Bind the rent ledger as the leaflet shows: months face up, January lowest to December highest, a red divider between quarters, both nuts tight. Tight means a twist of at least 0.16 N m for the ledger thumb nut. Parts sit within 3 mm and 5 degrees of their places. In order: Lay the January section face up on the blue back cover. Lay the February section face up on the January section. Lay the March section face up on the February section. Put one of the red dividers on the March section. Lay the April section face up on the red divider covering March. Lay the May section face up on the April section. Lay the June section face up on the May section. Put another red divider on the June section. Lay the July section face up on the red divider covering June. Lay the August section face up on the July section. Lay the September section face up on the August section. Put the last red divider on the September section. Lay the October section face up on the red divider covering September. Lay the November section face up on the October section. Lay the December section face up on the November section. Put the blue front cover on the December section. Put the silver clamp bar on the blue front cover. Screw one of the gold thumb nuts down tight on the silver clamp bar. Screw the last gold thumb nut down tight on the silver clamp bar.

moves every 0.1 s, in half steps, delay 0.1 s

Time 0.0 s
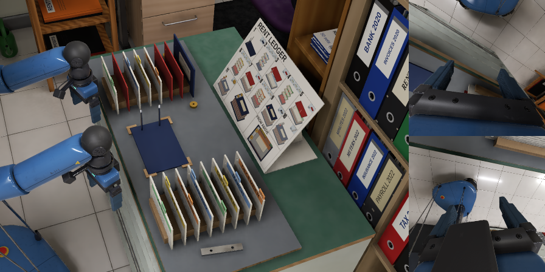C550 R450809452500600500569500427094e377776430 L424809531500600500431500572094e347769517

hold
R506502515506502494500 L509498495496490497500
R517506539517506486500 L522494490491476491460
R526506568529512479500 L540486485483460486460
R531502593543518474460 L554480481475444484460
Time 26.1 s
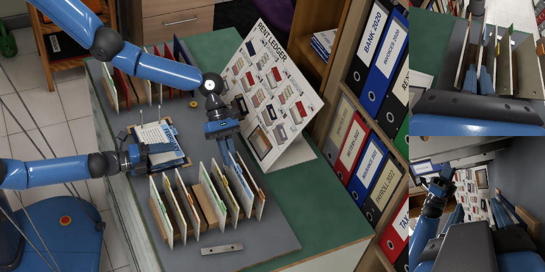C550 R496814492597500525500600500060e377776445 L536796480530566431408500461009e441749540

R473472467501500497500 L489392501487502498500
R457460472506502485500 L460414502485502511500
R453452469510502474500 L427442504487502526500
R455450473512500468500 L409468505487504535500
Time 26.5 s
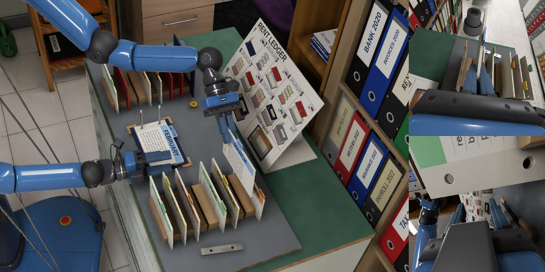C550 R490808484597493524507600503038e367775441 L530776480526560425408492462009e436754542

R459450475513498465500 L403482506488504536500
R461452476513500465500 L401488507488504536500
R462454473513500465500 L401488507489504538500
R461456471514500464500 L401488507487506539500
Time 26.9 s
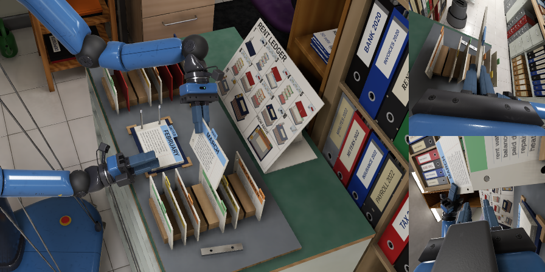C550 R481797478592467523531594512028e364774440 L509772482509559420413465465009e427761545

R459454472514500464500 L401488507487506539500
R460454474513500465500 L403488506489504538500
R464454472512500468500 L405486507488504536500
R478446478511500471500 L419488506490504531500
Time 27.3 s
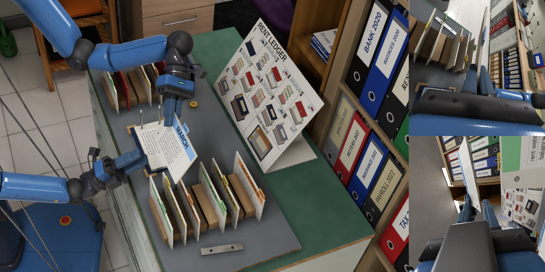C550 R472787472580443519554582521028e363774442 L488769484491552415426440471009e418767548

R501438486510500474500 L438490505493504524500
R531436499 L467494502496502514500
R552440507 L491500500
R552450510
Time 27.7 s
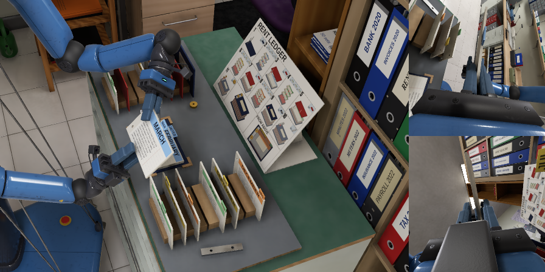C550 R475774470571431516565572525028e367775443 L477767485483547413435429475009e414769549

R540460510
R522476506
L497498499498500501500
hold
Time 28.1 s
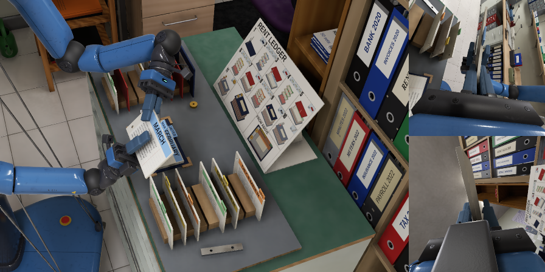C550 R482767472571431516565572525028e370775444 L477767485482547413435428475009e414769549

R497500499502500499472
R500500500
hold
hold
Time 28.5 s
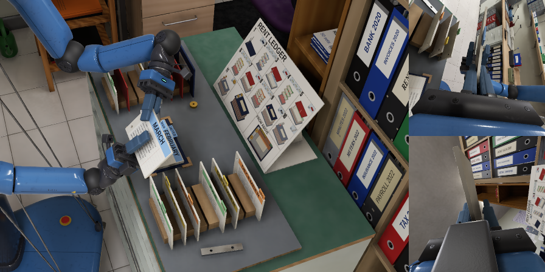C550 R482767472571431515565572526023e370775444 L477767485482546413435428475009e414769549

hold
L500498500
L500498500500500500513
hold
hold
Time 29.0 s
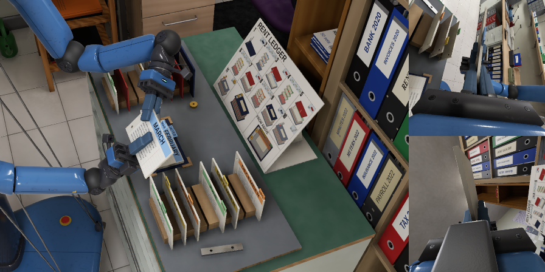C550 R482767472571431515565572526009e370775444 L477767485482546413435428475009e414769549

hold
hold
hold
R497502499500502500500 L501498502
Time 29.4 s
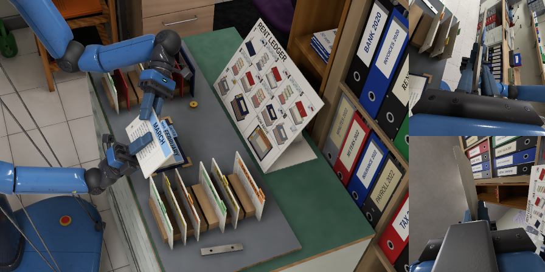C550 R482767472571431515565572526009e370775444 L477767485482546413435428475022e414769549

R486514496498504501500 L510486517501500497500
R478528494500506504500 L517480539503500494500
R495526498504514511500 L499502564509500483500
R517518509504522519500 L474530585517502472500
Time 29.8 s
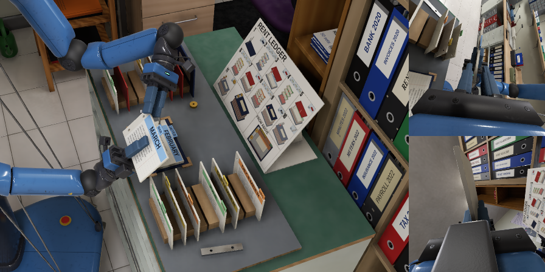C550 R480772471574434510563574522009e368775443 L479766493485550415431433473022e414769551

R525518520502522524500 L460542593519502469500
R522524531500518530500 L457546595519502469500
R518532540497510531500 L458548592519502469500
R516538549494504533500 L459548591519502469500
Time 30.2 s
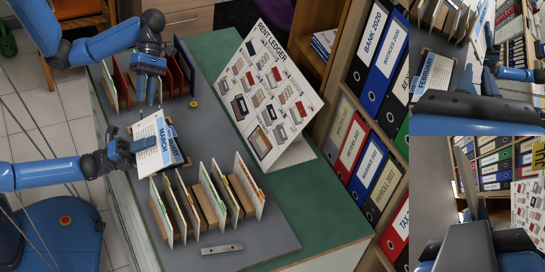C550 R485777477587451499549586515009e371775441 L470775514499563423417456466022e399774556

R510540554492500534500 L459548591519502469500
R503542563492496534500 L459548594521500468500
R494542572489490534500 L459546594521500468500
R487540576487486530500 L461544590520502470500
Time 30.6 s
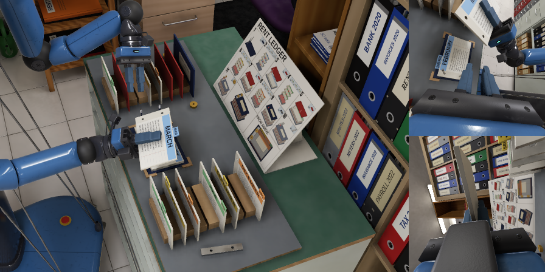C550 R486787491597474504525596509009e372775439 L461786534515572433409483461022e382776556

R481538577488482527500 L468538578516502475500
R479536578490480526500 L475530558513500482500
R486538577489480522500 L487516530508500489500
R494538572491482517500
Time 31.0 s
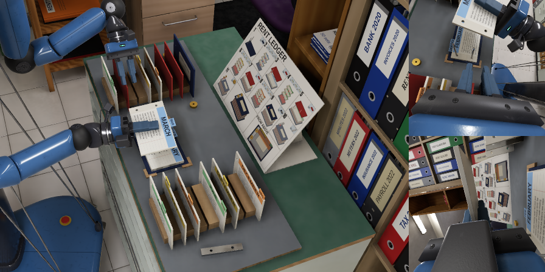C550 R482796510598496520504600502009e375776439 L456792547526575439408500461022e373776553

R513534552494488510500
R527526531497494506500
R519516514
L498500501
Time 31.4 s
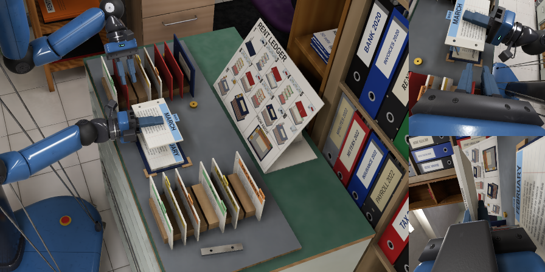C550 R486801517597500524500600500009e379776444 L456792547526575439408500461022e373776553

hold
hold
hold
hold
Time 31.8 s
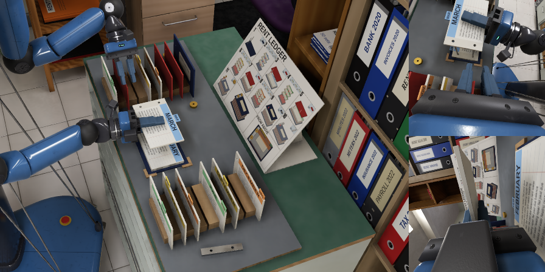C550 R486801516597500524500600500009e379776444 L456792547526575439408500461022e373776553

R501500497 L498518508503500501500
R503500496500498500500 L494540515505500502500
R501502497 L490558519506500503500
R499502498 L488568523506500503500
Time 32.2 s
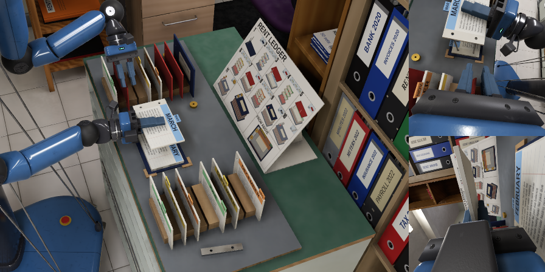C550 R486802516597500525500600500009e379776444 L455802551524578442408500461022e371776552

R499506498 L488562523508500502500
R500508500 L490546519506500503478
R500508500 L495524512
R500510500 L499508503
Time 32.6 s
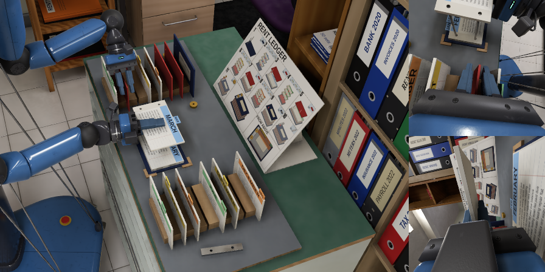C550 R486803516597500525500600500009e379776444 L453810554523580444408499461022e369776551

L500500500502500499500
hold
hold
hold
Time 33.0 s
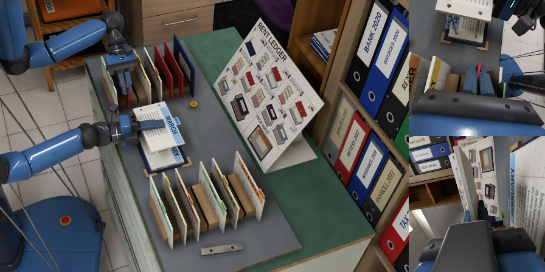C550 R486804516597500525500600500009e379776444 L453810554523580445408500461008e369776551

hold
R500508500500500500540
R500518500500500500540
R500526500500500500540
R498532501500500500540
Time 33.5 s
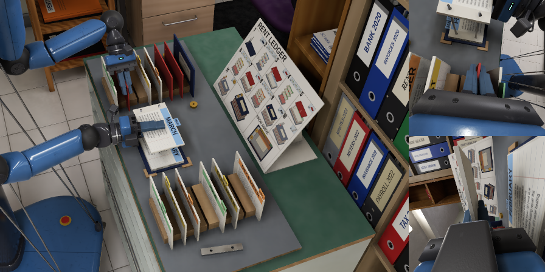C550 R486806516597500525500600500009e380776446 L453810554523580445408500461008e369776551

R500530500500500500540
R500526500500500500529
R501520497
R504514491 L501496497500500500500
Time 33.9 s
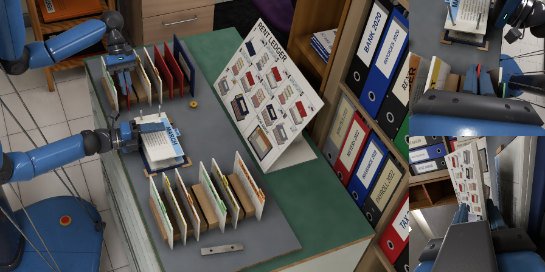C550 R486813516597500525500600500049e382776448 L453810554523580445408500461008e369776551

R514506464 L505476488497500499500
R528502436 L509452479494500497500
R536500418 L514428464491500496500
R538500412 L520412454491500496500
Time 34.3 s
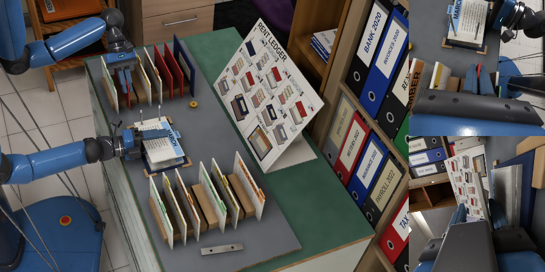C550 R490814506597500526500600500050e379776445 L454803551524578442408500461008e370776552

R535498416 L522404449488500495500
R528496427500500500478 L522404449488500495500
R498486448499500498500 L522404449488502495500
R467472470500500496500 L523408446487502498500
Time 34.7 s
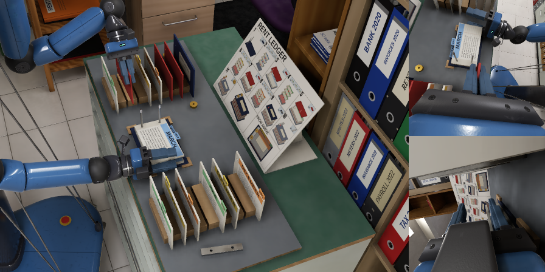C550 R497813489597500526500600500050e375776444 L459782540527573437408500461008e377776555

R449462487505498484500 L525426433485500506500
R442458498506496469500 L527450421482502517500
R443462504507494464500 L529474413481504524500
R448466509509492463500 L533494411483504530500
